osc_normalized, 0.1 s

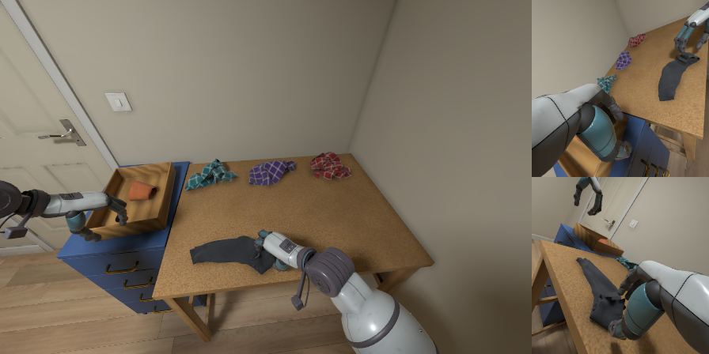R 493 -51 866, 29 21 -93, 74 57 36, 59, tips 21 18 153, 30 98 155, 6 98 155. L 565 430 992, 0 0 -100, -77 64 0, 50, tips 22 -23 153, 30 -93 155, 6 -93 155. Base. Head -6 41. Camera 165 -9 1506, 75 -8 -66, -10 -99 0

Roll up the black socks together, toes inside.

[-0.001, -0.007, -0.056, 0.011, -0.017, -0.007, 0.01, 0.000, 0.000, 0.000, 0.000, 0.000, 0.000, 0.000, 0.000, 0.000, 0.000, 0.000, 0.000, 0.000, 0.000, 0.000, 0.16, 0.000, 0.000, 0.000, 0.000, 0.000, 0.000, 0.000, 0.000, 0.000, 0.000, 0.000, 0.000, 0.000, 0.000]
